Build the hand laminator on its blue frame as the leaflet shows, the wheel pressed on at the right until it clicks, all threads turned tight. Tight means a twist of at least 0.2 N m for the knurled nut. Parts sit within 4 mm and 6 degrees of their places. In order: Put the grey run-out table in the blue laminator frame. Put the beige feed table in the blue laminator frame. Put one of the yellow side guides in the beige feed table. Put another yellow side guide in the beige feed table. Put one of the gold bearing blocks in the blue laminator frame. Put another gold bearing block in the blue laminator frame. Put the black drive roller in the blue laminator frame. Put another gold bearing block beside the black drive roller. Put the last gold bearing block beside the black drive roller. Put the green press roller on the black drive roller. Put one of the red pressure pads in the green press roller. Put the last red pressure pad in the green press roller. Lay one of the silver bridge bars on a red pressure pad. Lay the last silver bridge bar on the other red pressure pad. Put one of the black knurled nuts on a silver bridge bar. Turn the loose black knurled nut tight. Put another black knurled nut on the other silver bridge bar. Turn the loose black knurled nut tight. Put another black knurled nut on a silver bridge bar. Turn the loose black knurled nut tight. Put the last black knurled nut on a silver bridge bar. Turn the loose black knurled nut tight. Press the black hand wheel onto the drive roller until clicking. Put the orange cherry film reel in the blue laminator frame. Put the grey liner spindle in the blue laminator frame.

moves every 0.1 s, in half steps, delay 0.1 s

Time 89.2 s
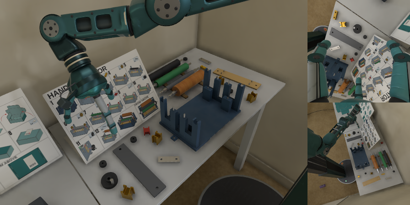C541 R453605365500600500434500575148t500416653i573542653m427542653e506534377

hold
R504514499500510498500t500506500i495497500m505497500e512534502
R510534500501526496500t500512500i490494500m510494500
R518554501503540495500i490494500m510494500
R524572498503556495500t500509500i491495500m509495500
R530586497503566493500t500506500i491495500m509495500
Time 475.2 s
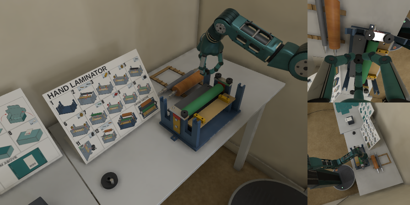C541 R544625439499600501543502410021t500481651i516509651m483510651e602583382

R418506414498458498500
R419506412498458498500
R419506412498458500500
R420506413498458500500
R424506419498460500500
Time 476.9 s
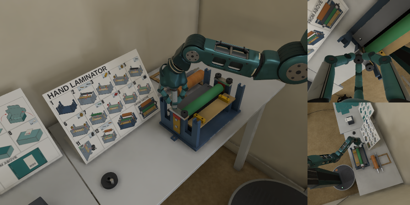C541 R511631404500600500587500450021t500481651i516509651m483510651e589579376

hold
R502510500498498500500
R502520498
R502516498
R500506500
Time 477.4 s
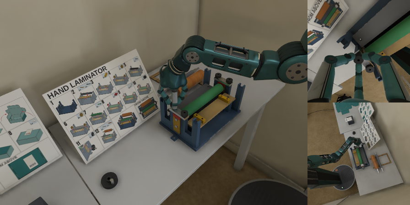C541 R511634403500600499587499451022t500481652i516509651m483510651e589579376

hold
Rm510493495
R500502500500502500500i491495496m509493495
R500500500500514500500m509493495
R500500500500532500500m509493495
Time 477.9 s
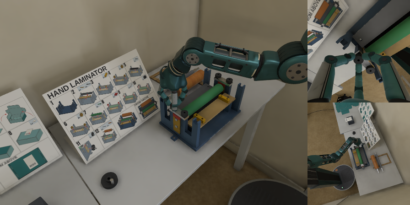C541 R511634404500600499586500450021t500481652i516509651m483510651e589579376

R502500498500552500500m509493495
R502500498500570498500m509493495
R501502496500590498500m509493495
R499502496500604498500m509493495
R499502496498612498500m509493496
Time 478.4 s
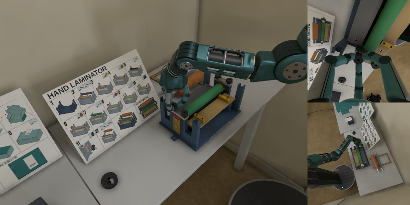C541 R511634403500600499540499408021t500480652i516509651m483510651e581575374

R498500498496614499500m509493496
R498500498492614499500m509493496
R498500498488614502500m509493495
R498500500489614506500m509493495
R498500500491614507500m509493495
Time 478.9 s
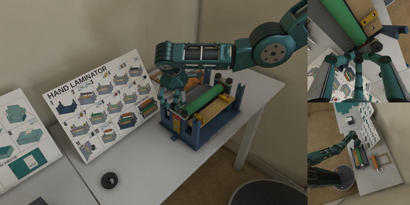C541 R510634403494600494441492420021t500481652i516509651m484509651e565561379

R498500498493614507500i491494495m509493495
R498500498495614507500m509493495
R496500501497614505500i491494495m509493495
R496500501496614503500i491494495m509493495
R496500501498616502500i491494495m509493495
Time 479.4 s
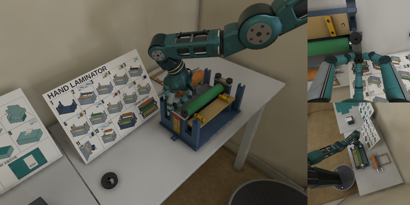C541 R511634403486599503402486512021t500481651i516509652m484510651e561554386

R496500503498616502500i491494495m509493495
R496500503498614502500i491494495m509493495
R497500505498614502500i491494495m509493495
R499500504498616502500i491494495m509493495
R499500506498616502500i491494495m509493495
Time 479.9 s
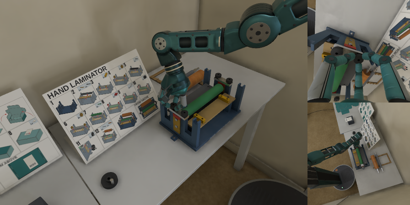C541 R510634403496599514462485591021t500481651i516509652m484510651e567560388

R499502506500614502500i490494495m509493495
R501502506500614502500m509493495
R501500506501616504500i491494495m509493495
R503502506500616502500i491494495m509493495
R503502506502614502500i491494495m509493495
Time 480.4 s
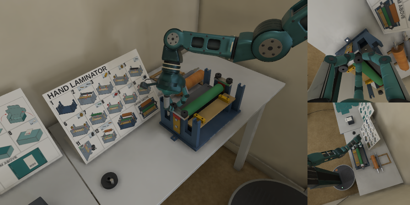C541 R510634403510599511562485577021t500480651i516509651m484509651e577570385

R503502504502614502500i491494496m508493495
R502502502502614502500i491494496m509493495
R500502502502606502500i491494496m509493495
R498502502500568502500i491494495m509493495
Ri491494495m509492495
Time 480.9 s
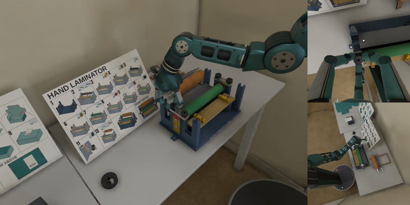C541 R510634404514599498599486490021t500481651i516509652m483510651e582574381

Ri491493495m509492495
Ri491493495m509492494
Rt500505498i493495497m507494496
R500500500502496498500t500502499i498498499m503498499
R500498500500490498500t500499500i501500500m499500500
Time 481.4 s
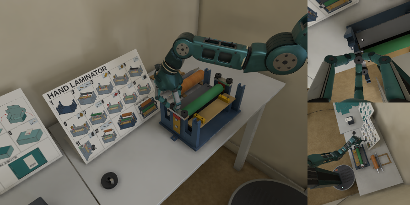C541 R510634404514599498598486487022t500481651i516509652m483510652e582574381

R502500500500480500500t500499500i501501500
R502500500500464500500t500498500i501501500m498501500
R504500499500430500500t500498500i502501500m498501500
R504498499500398498500t500498500
R502498502500384500500
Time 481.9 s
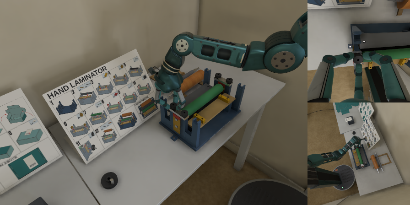C541 R511634403514599506592485537029t500476652i519511652m480511652e581573383

R500500502498382500500
R498500502498382500500t500501499
R498498502500380500500
R498498502500380500500t500502499
R498498500500382500500
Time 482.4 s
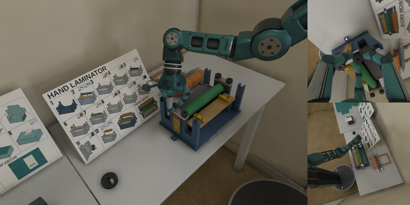C541 R511634404501599515507485599030t500476651i519511652m480512652e571564388

R500498500500382500500
R500500500500382498500
R498500500500382498500
R498498500500382500500
R500498498500380500500
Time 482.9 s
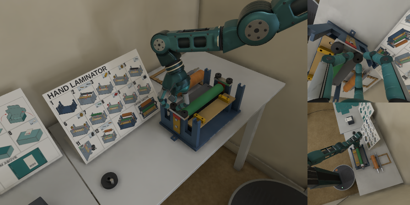C541 R510634404487599508415485551030t500476651i519511652m480512652e562554388

R500498498500380500500
R500500498500380498500t500502500
R500500498502382500500
R500500500502382500500
R500500498502382500500t500502499
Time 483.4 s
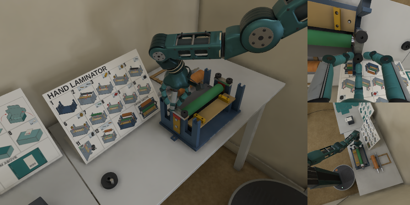C541 R510634403487599492417485447029t500477652i519511652m480512652e565560382

R500500498500382500500
R502500498500382500500
R500500500500380502500
R502500500500380502500
R502500500500382500500t500501500
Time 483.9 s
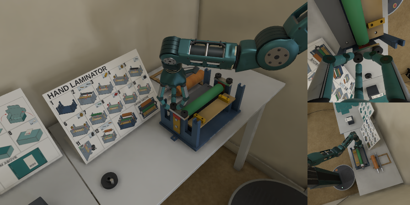C541 R510633403501599485511485402029t500478651i519511652m480512652e576570378

R502502498502382500500
R500502500500382502500
R498502502500390502500
R496500503500430502500
Rt500500499
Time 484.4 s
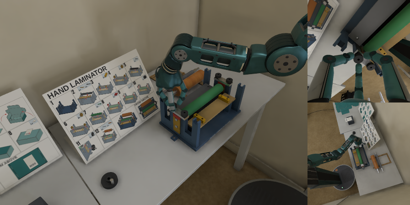C541 R510634403512599493587486452028t500478651i519511652m480512652e581574379

R500500502500496500500t500499500i501501500
hold
Rt500498501m499500500
Rt500498501i501501500
Rt500498501m499501500
R502500500i501501500
hold
R502500500
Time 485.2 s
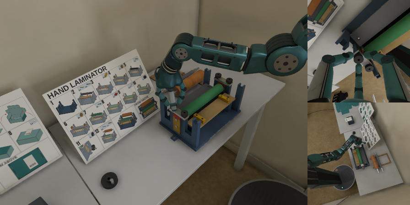C541 R511634404512599493587486453033t500475652i522512652m479512652e582574379

Rt500499500
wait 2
R500500500500504500500t500504500i496498500m503498500
R500500498500510500500
R500500498500522500500t500504500i496498500
R500500500500536500500t500504500i497498500m504498500
R502500500500570500500t500502499i497499499m502499499
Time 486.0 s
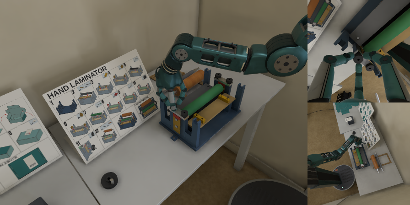C541 R510634403511599492581486443026t500478652i518510652m481511652e581574379

R504498497500602500500t500505498i494496497m506497497
R504500497500616500500t500506497i493496496m506496496
R502500498500618500500t500508497
R500498498500618498500t500508496i493496496m506496497
R500498498500620498500t500508496m507496497
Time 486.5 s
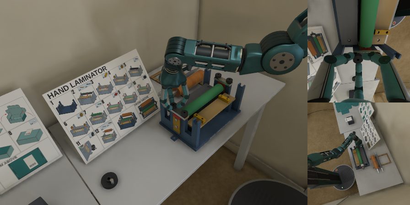C541 R511634403499599486500486401022t500479652i516509651m484509651e574569378

R500498498500620500500
R498498498500618500500t500508497i493495497
R498498498500618500500i493495497
R498498498500618500500
R498498500498618500500
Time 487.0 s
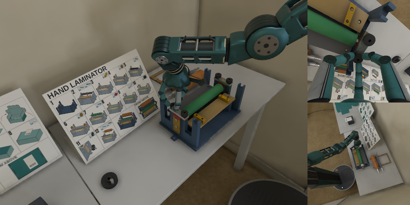C541 R510634403486599495411486456022t500479652i516509651m484509651e564558382

R498498500498618500500
R498498500498618500500i494495496m506495497
R498498502498620500500i494495496m506495497
R498498502500620500500i494495496m506495497
R500498502500618500500i494495497m506495497
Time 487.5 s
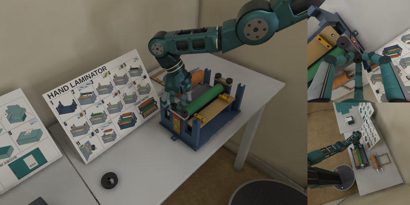C541 R510634404489599509421486559022t500479652i516509651m484509651e563555388

R500498502500620502500i494494497m506495497
R500498502500620502500i494494497m506495497
R500498502500618502500i494494496m505494497
R500498502500618502500i494494496m505494497
R502498502500620502500i494494496m505494497
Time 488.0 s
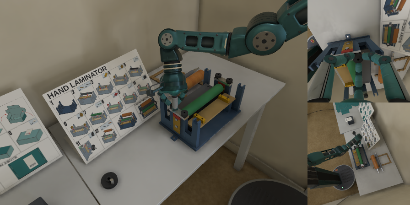C541 R510634404504599515517485597022t500479652i516509651m484509651e573566387

R502498502500620502500i494494496m505494497
R502498502500618502500i494494496m505494497
R502498502500618502500i494494496m505494497
R500498500502620500500i494493497m505494497
R498498500502612500500t500509496i494494497m505494497
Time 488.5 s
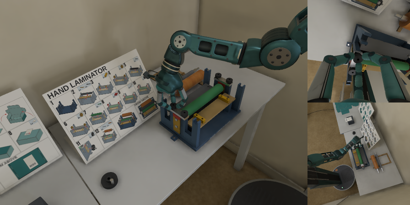C541 R511634404514599503595486528022t500479652i516509651m484509651e581573382

R498498500502570502500i494493497m505494497
R498498500502524502500i494493496m505494497
Ri494493496m505494497
Ri494493496m505494497
Rt500506497i495495497m504495497
R498496500500496500500t500502499i498498499m501498499
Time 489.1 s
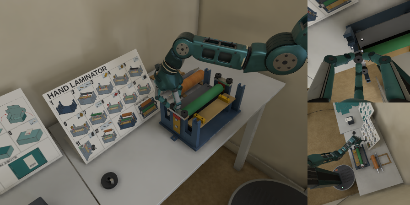C541 R510634403514599497598486486022t500480652i516509652m484509651e582574381

R500496500500490500500t500499500i501500500m499500500
R500496500500478500500t500499500i501501500
R502498500500462500500t500498500i502501500m498501500
R504500499500430498500t500497500
R506502499500400498500t500498500
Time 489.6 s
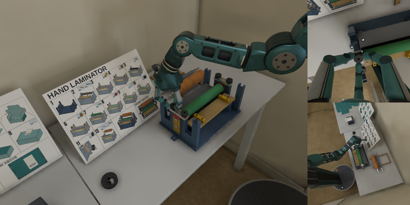C541 R511633403514599501599486509026t500478652i518511652m482510651e581573382

R502500502500384500500t500499500
R500500502500382500500
R500500500500382500500
R500500500498380500500
R498500502498380500500i502501500m499501500
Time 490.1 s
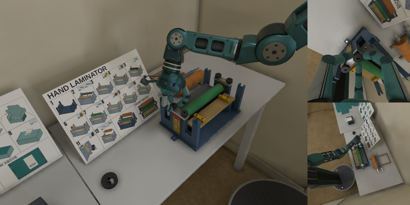C541 R511633404506599514539485591029t500476652i519511652m481511651e574567387

R498500502500382500500
R498500500500382500500
R498498500500382498500
R500498498500382498500
R500500498500382500500
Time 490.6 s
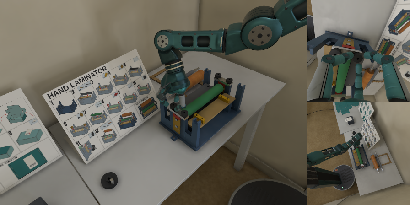C541 R510633404491599511436485576031t500476652i521512652m480512651e563556388

R500500498500382500500
R500498498500380500500t500499501m499501501
R500500498502380500500
R500502498502382500500i501500501
R500500498502382500500
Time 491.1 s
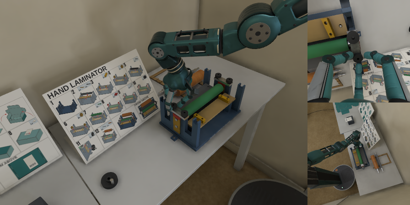C541 R510633403485599497404485477032t500475653i521512652m479512652e563558383

R500500498500382500500m499500500
R502500498500380500500
R502500500502380500500
R502500500502382500500
R502500500500382500500
